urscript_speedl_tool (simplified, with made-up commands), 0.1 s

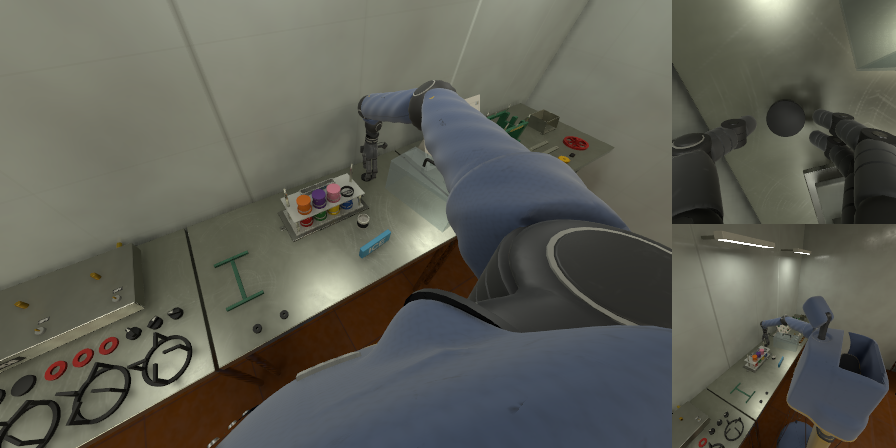R 166 837 997, 0 100 -1, 17 -1 -99, 69, tips 0 -47 176, 15 45 178, -15 45 178. Base. Head -30 52. Camera 883, 0 79 61, 100 0 0

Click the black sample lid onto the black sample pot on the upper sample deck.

speedl(in_tool([0.002, -0.005, 0.002, 0.00, 0.00, 0.00]), a=5)
rq_move(138)
set_thumb([0.000, 0.000, 0.000])
set_index([0.000, 0.000, 0.000])
set_middle([0.000, 0.000, 0.000])
set_base([0.000, 0.000, 0.00])
set_head([0.00, 0.00])
